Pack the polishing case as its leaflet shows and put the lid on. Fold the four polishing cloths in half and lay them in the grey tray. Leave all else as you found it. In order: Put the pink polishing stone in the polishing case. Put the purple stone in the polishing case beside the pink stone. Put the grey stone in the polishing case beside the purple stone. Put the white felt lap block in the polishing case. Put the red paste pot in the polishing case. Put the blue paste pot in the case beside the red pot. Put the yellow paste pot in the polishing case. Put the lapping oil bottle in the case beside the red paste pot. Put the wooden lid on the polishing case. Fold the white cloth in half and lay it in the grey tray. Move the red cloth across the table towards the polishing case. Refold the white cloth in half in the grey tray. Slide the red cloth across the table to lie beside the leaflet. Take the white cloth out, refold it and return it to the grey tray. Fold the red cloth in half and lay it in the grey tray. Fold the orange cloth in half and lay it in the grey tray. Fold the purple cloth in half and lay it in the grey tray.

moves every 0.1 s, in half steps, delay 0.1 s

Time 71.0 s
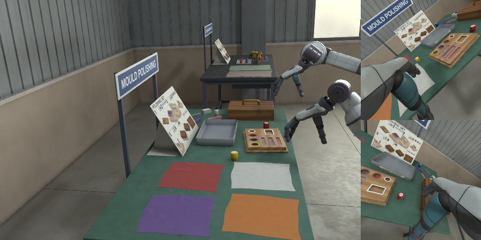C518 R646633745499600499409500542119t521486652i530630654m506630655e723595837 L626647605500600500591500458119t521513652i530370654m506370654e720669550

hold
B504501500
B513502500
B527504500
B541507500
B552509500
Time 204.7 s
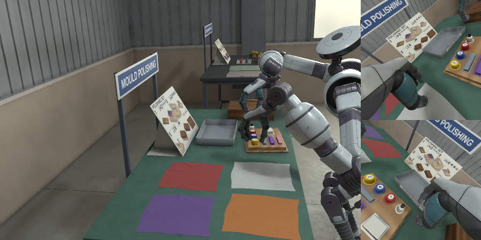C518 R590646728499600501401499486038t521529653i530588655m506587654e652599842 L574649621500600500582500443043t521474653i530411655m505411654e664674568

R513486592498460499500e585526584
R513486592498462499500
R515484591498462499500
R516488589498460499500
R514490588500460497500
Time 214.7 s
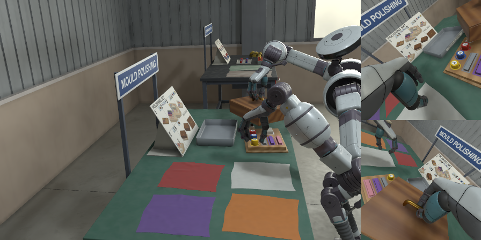C518 R600632730500600500409500458006t521546653i529573654m506573654e663590850 L574649621500600500582500443043t521474653i530411655m505411654e664674568

R497496424500526500500e450456421
R497496424499526502500e454456419
R499496424500528503500e455458415
R498496426502528501500e455462410
R498496426500526500500e462460405
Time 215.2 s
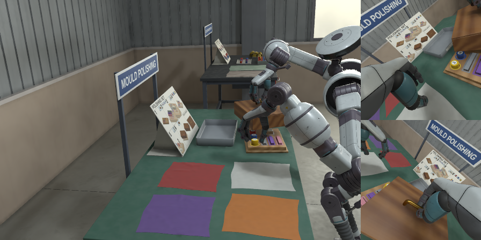C518 R599632711500600500402500481006t521546653i529573654m506573654e650580831 L574649621500600500582500443043t521474653i530411655m505411654e664674568

R498496426500526500500
R499498424500526503500
R499500428500526503500
R499518443500520503500t503532486m500488495
R498536464500514500500
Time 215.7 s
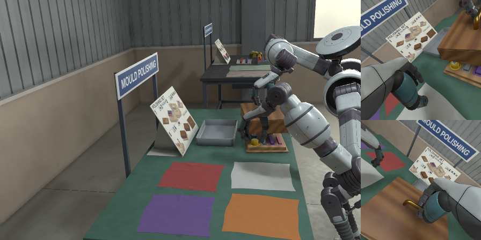C518 R599632692500600500400500504006t521546653i529573654m506573654e641572807 L574649621500600500582500443043t521474653i530411655m505411654e664674568

R500546486e485514472
R500542497e491514489
R502536501e492516497
R503528500e494512501
R501520498
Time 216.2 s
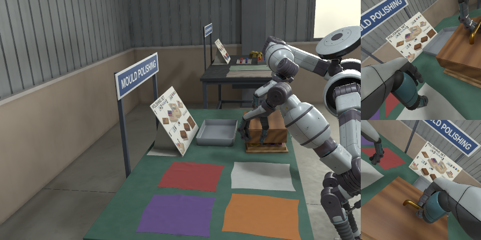C518 R598643688500600500401500510006t521546653i529573654m505573654e637575800 L574649621500600500582500443043t521474653i530411655m505411654e664674568

R500512500
R500504500
hold
hold
hold
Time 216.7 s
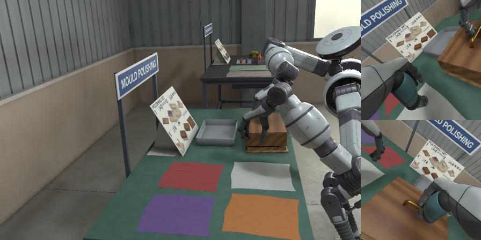C518 R598646687500600500401500510006t521546653i529573654m505573654e636577800 L574650621500600500582500443043t521474653i530411655m505411654e664674568

hold
R502500501
R504502501497498500500
R506502502497496500500
R504502501497496500500
R503502500
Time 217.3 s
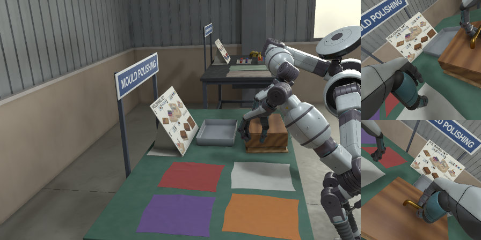C518 R599647687500600499400500509006t521546653i529573654m505573654e636577801 L574650621500600500582500443043t521474653i530411655m505411654e664674568

R503502500
hold
R500498500
hold
hold
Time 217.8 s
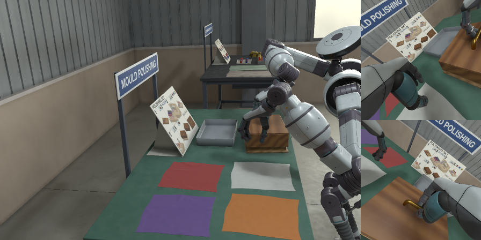C518 R599648687500600498400500508006t521546653i529573654m505573654e636578801 L574650621500600500582500443043t521474653i530411655m505411654e664674568

hold
hold
R500498500t502532486i501477491
hold
R500500500
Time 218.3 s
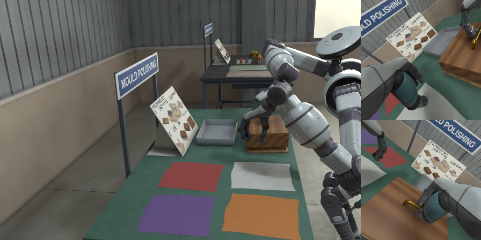C518 R599648687500600498400500508006t521546653i531573655m505573655e636578801 L574649621500600500582500443043t521474653i530411655m505411654e664674568

Ri497480492m501488494
R500500500
R500502500
R502502501t504532486i499479491m501487494
R502502501
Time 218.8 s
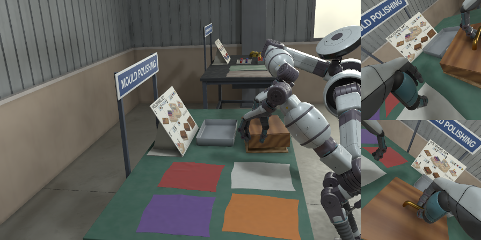C518 R599649687500600498400500508007t519546653i529572655m505574655e636579801 L574649621500600500582500443043t521474653i530411655m505411654e664674568

R502504501
hold
R500498500
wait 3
Rt506532486i501478491
hold
hold
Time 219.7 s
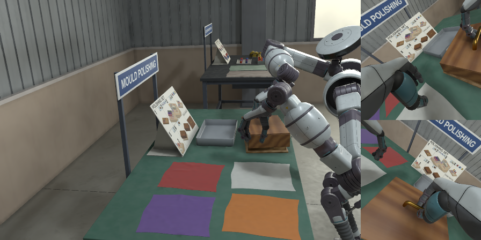C518 R599649687500600498400500508007t520546653i531572655m505574655e636579801 L574649621500600500582500443043t521474653i530411655m505411654e664674568

R500496500i498480492
R501494498500502500500
R501492498500504500500
R501492498500506500500
R500494500500506500500
R500496500500506500500
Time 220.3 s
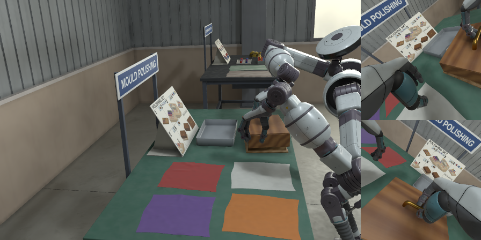C518 R599648687500600498401500510007t520546653i531572655m505574655e636578801 L574649621500600500582500443043t521474653i530411655m505411654e664674568

R500498500500506500500
hold
R500496500500502500500
hold
Rt506532486i498479491
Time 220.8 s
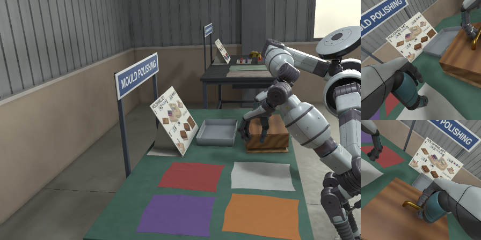C518 R599648687500600498401500514007t520546653i531572655m505574655e635578800 L574650621500600500582500443043t521474653i530411655m505411654e664674568

hold
hold
hold
hold
R502498501499500502500
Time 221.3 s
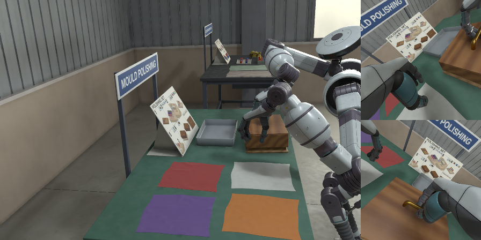C518 R599648687500600498401500514007t520546653i531572655m505574655e635578799 L574649621500600500582500443043t521474653i530411655m505411654e664674568

R502498501498500503500
hold
R502496501499500502500
R502498501
hold
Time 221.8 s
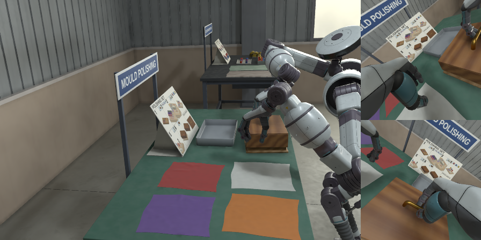C518 R599648687498600497401499514007t520546653i531572655m505574655e636578800 L574650621500600500582500443043t521474653i530411655m505411654e664674568

R500500500
hold
R501500498t507532486
R503500500
R502500501
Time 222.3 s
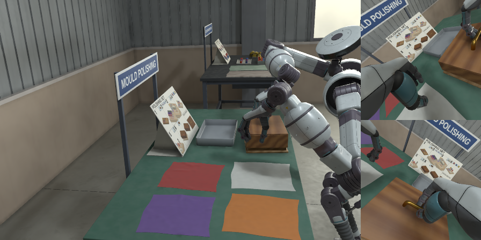C518 R599649687498600497401499514007t521546653i531572655m505574655e635579800 L574649621500600500582500443043t521474653i530411655m505411654e664674568

R499500502
R500500500
hold
R500500500
R500500500
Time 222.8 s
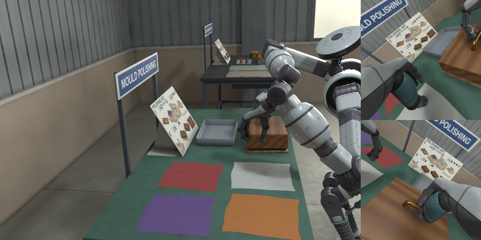C518 R599649687498600497401499514007t521546653i531572655m505573655e635579800 L574650621500600500582500443043t521474653i530411655m505411654e664674568

hold
R502500501
R500502500
R500502500
R500502500
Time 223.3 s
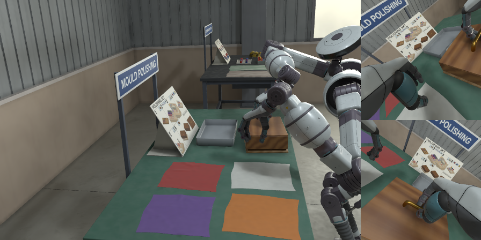C518 R599650687498600497401499514007t521546653i531572655m505573655e635580800 L574649621500600500582500443043t521474653i530411655m505411654e664674568

R502502501
R502502501
R500502500
R500502500
R500502500
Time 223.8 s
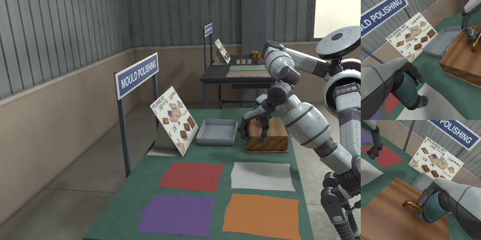C518 R599652687498600497401499514007t521546653i531572655m505573655e635580800 L574649621500600500582500443043t521474653i530411655m505411654e664674568

R500502500
R500502500
R500502500
R501502498
hold
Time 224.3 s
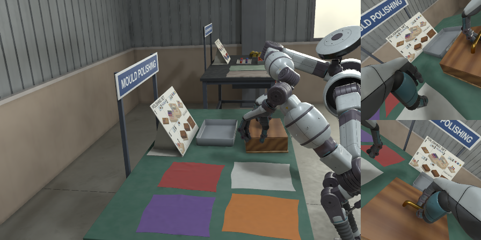C518 R599653687498600497401499514007t521546653i531572655m505573655e634581800 L574649621500600500582500443043t521474653i530411655m505411654e664674568

R502502501t508533486i498478491m501487494
R500496500
hold
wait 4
R502498501
R502500501500498500500
